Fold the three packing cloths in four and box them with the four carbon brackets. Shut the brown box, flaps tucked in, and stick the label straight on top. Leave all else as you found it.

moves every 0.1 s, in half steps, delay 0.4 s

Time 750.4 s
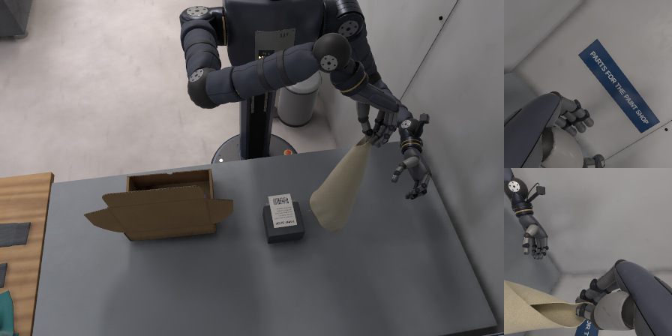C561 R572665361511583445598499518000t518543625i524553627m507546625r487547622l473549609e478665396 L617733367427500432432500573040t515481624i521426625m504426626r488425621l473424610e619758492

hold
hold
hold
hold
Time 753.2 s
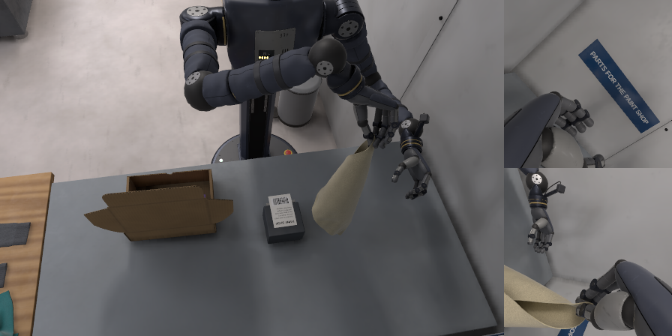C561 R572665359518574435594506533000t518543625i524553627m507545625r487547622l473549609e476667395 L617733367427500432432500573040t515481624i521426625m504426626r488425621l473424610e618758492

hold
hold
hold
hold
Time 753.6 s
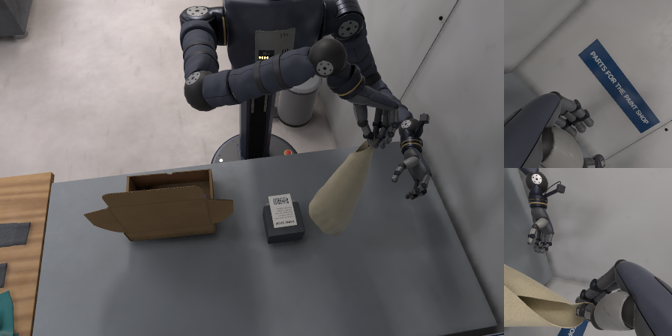C561 R572665359518574435594506533000t518543625i524553627m507545625r487547622l473549609e476667395 L617733367427500432432500573040t515481624i521426625m504426626r488425621l473424610e618758492

hold
hold
hold
hold
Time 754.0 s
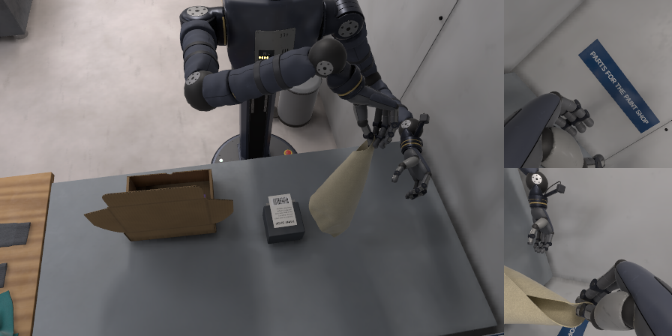C561 R572665359518574435594506533000t518543625i524553627m507545625r487547622l473549609e476667395 L617733367427500432432500573040t515481624i521426625m504426626r488425621l473424610e618758492

hold
hold
hold
hold
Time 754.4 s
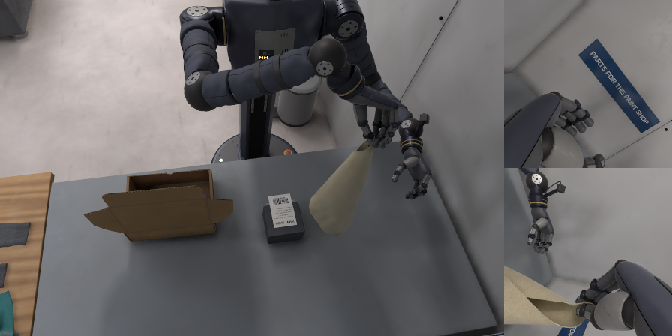C561 R572665359518574435594506533000t518543625i524553627m507545625r487547622l473549609e476667395 L617733367427500432432500573040t515481624i521426625m504426626r488425621l473424610e618758492

hold
hold
hold
hold
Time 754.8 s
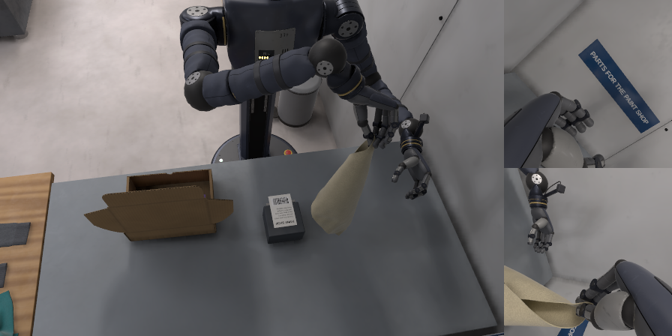C561 R572665359518574435594506533000t518543625i524553627m507545625r487547622l473549609e476667395 L617733367427500432432500573040t515481624i521426625m504426626r488425621l473424610e618758492

hold
hold
hold
hold
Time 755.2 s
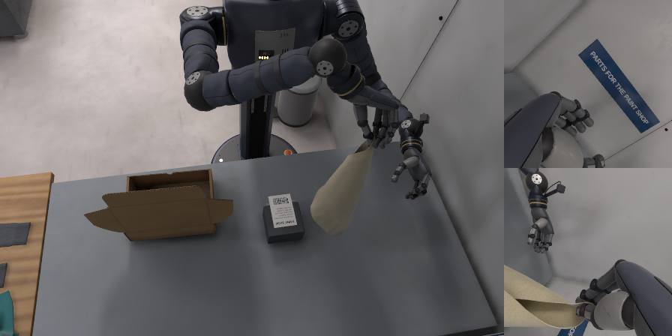C561 R572665359518574435594506533000t518543625i524553627m507545625r487547622l473549609e476667395 L617733367427500432432500573040t515481624i521426625m504426626r488425621l473424610e618758492

hold
hold
hold
hold
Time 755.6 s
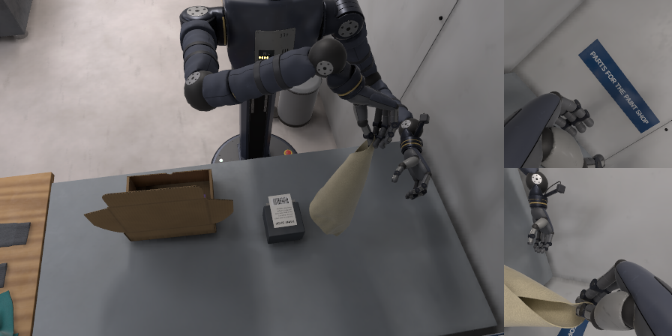C561 R572665359518574435594506533000t518543625i524553627m507545625r487547622l473549609e476667395 L617733367427500432432500573040t515481624i521426625m504426626r488425621l473424610e618758492

hold
hold
hold
hold
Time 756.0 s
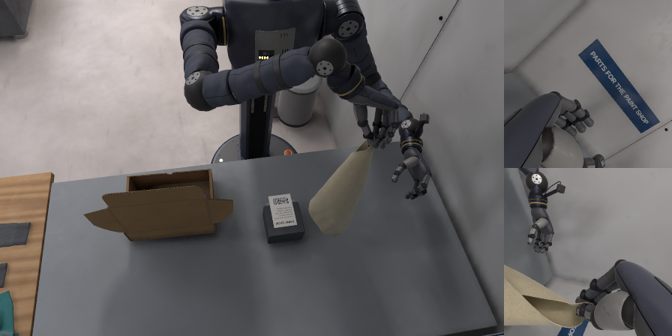C561 R572665359518574435594506533000t518543625i524553627m507545625r487547622l473549609e476667395 L617733367427500432432500573040t515481624i521426625m504426626r488425621l473424610e618758492

hold
hold
hold
hold
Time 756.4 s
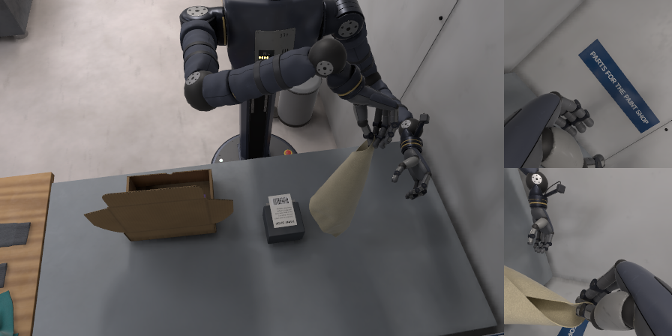C561 R572665359518574435594506533000t518543625i524553627m507545625r487547622l473549609e476667395 L617733367427500432432500573040t515481624i521426625m504426626r488425621l473424610e618758492

hold
hold
hold
hold
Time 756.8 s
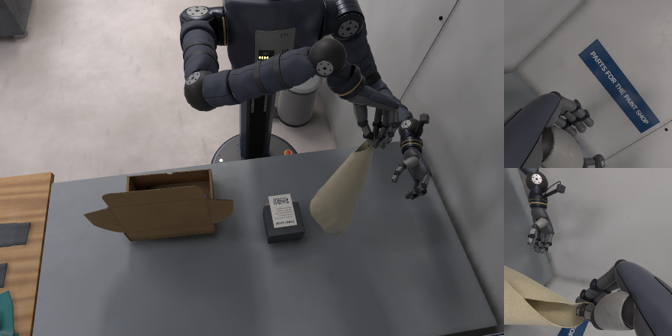C561 R572665359518574435594506533000t518543625i524553627m507545625r487547622l473549609e476667395 L617733367427500432432500573040t515481624i521426625m504426626r488425621l473424610e618758492

hold
hold
hold
hold
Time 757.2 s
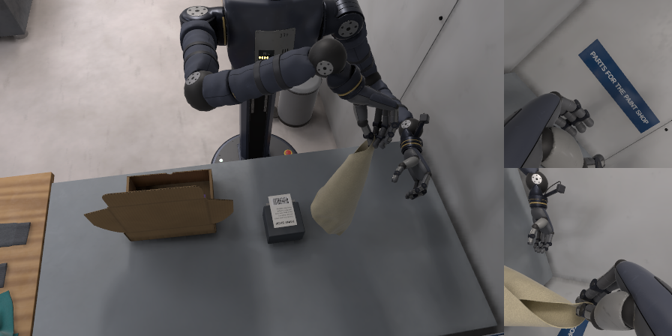C561 R572665359518574435594506533000t518543625i524553627m507545625r487547622l473549609e476667395 L617733367427500432432500573040t515481624i521426625m504426626r488425621l473424610e618758492

hold
hold
hold
hold
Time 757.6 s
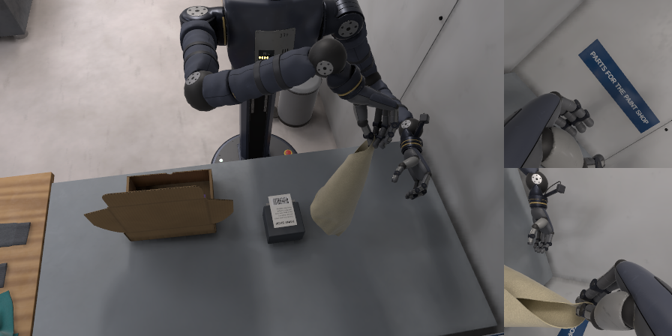C561 R572665359518574435594506533000t518543625i524553627m507545625r487547622l473549609e476667395 L617733367427500432432500573040t515481624i521426625m504426626r488425621l473424610e618758492

hold
hold
hold
hold
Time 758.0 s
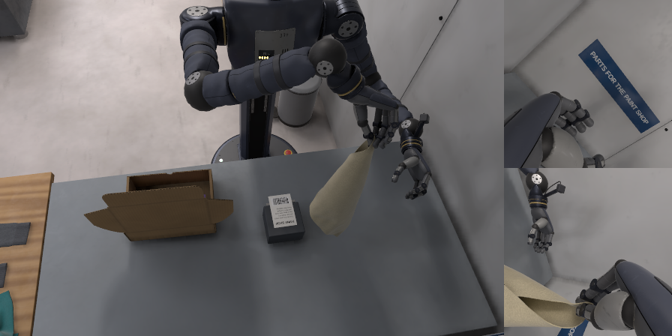C561 R572665359518574435594506533000t518543625i524553627m507545625r487547622l473549609e476667395 L617733367427500432432500573040t515481624i521426625m504426626r488425621l473424610e618758492

hold
hold
hold
hold
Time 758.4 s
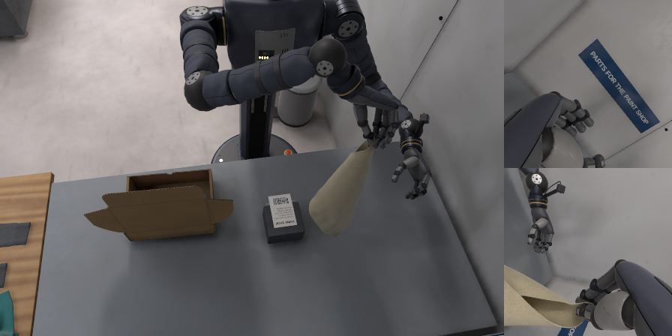C561 R572665359518574435594506533000t518543625i524553627m507545625r487547622l473549609e476667395 L617733367427500432432500573040t515481624i521426625m504426626r488425621l473424610e618758492

hold
hold
hold
hold
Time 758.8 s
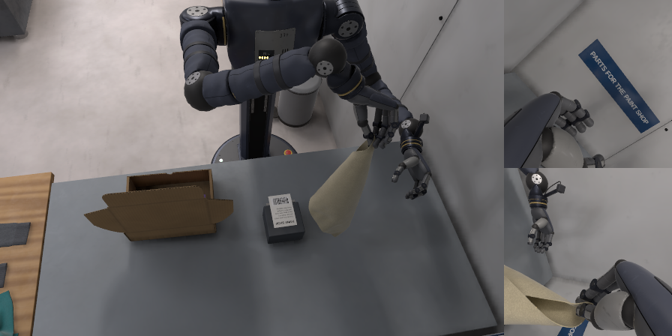C561 R572665359518574435594506533000t518543625i524553627m507545625r487547622l473549609e476667395 L617733367427500432432500573040t515481624i521426625m504426626r488425621l473424610e618758492

hold
hold
hold
hold
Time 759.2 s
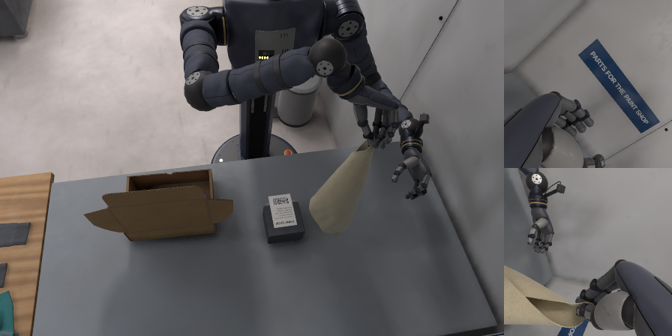C561 R572665359518574435594506533000t518543625i524553627m507545625r487547622l473549609e476667395 L617733367427500432432500573040t515481624i521426625m504426626r488425621l473424610e618758492

hold
hold
hold
hold
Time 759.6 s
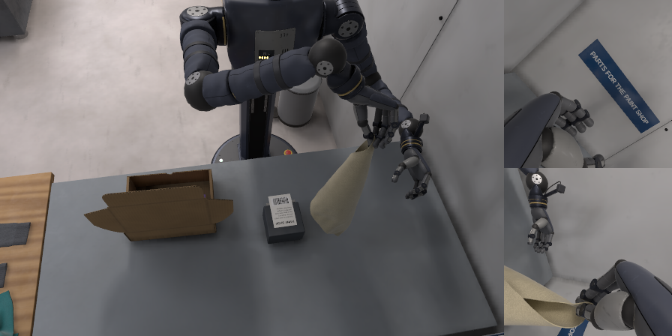C561 R572665359518574435594506533000t518543625i524553627m507545625r487547622l473549609e476667395 L617733367427500432432500573040t515481624i521426625m504426626r488425621l473424610e618758492

hold
hold
hold
hold
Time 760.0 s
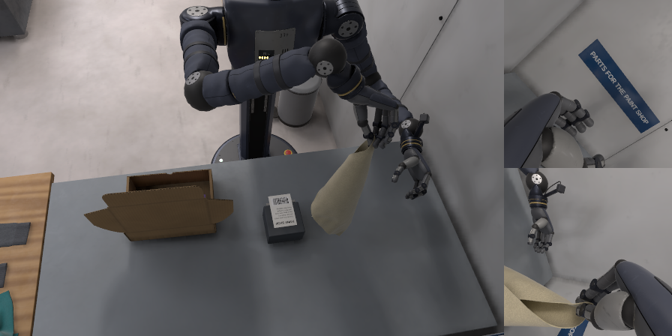C561 R572665359518574435594506533000t518543625i524553627m507545625r487547622l473549609e476667395 L617733367427500432432500573040t515481624i521426625m504426626r488425621l473424610e618758492

hold
hold
hold
hold
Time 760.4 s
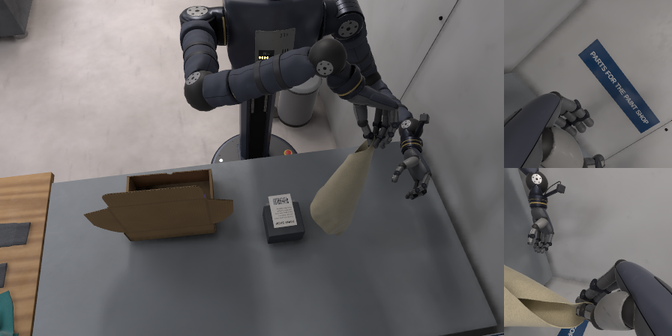C561 R572665359518574435594506533000t518543625i524553627m507545625r487547622l473549609e476667395 L617733367427500432432500573040t515481624i521426625m504426626r488425621l473424610e618758492

hold
hold
hold
hold
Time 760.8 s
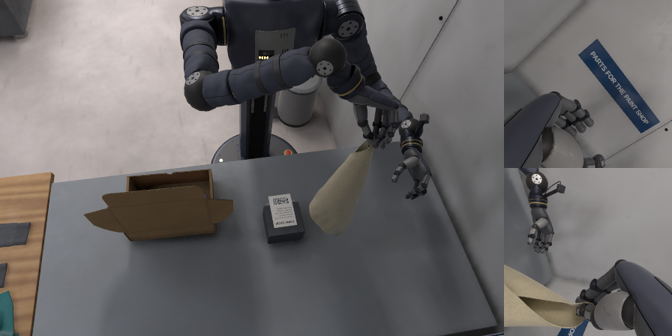C561 R572665359518574435594506533000t518543625i524553627m507545625r487547622l473549609e476667395 L617733367427500432432500573040t515481624i521426625m504426626r488425621l473424610e618758492

hold
hold
hold
hold
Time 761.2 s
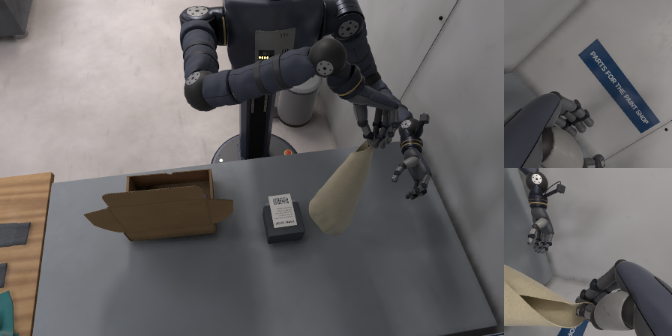C561 R572665359518574435594506533000t518543625i524553627m507545625r487547622l473549609e476667395 L617733367427500432432500573040t515481624i521426625m504426626r488425621l473424610e618758492

hold
hold
hold
hold
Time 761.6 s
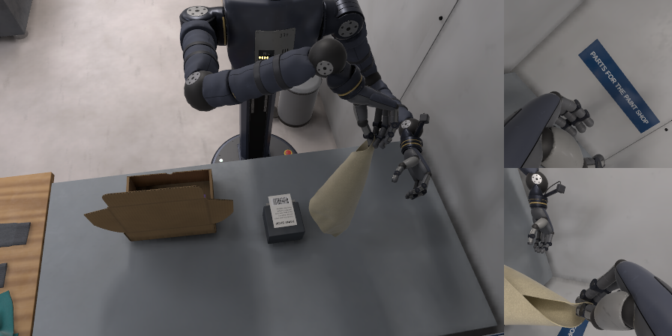C561 R572665359518574435594506533000t518543625i524553627m507545625r487547622l473549609e476667395 L617733367427500432432500573040t515481624i521426625m504426626r488425621l473424610e618758492

hold
hold
hold
hold
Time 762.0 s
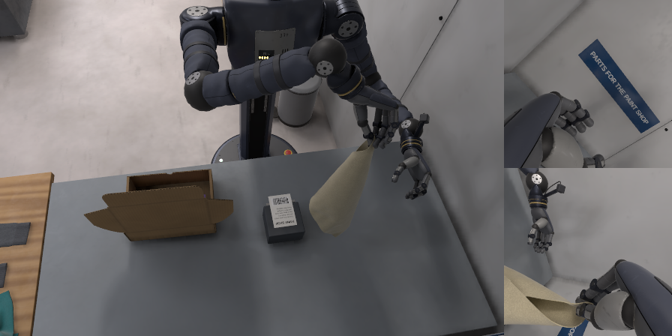C561 R572665359518574435594506533000t518543625i524553627m507545625r487547622l473549609e476667395 L617733367427500432432500573040t515481624i521426625m504426626r488425621l473424610e618758492

hold
hold
hold
hold
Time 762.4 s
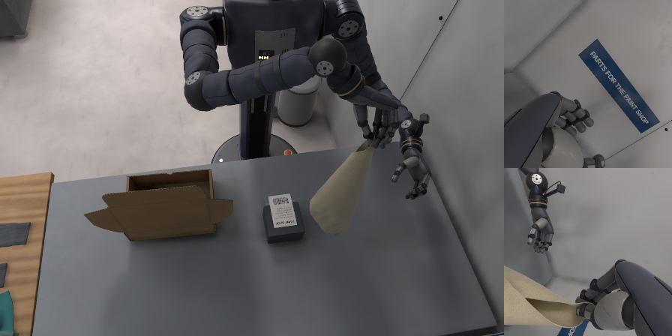C561 R572665359518574435594506533000t518543625i524553627m507545625r487547622l473549609e476667395 L617733367427500432432500573040t515481624i521426625m504426626r488425621l473424610e618758492

hold
hold
hold
hold
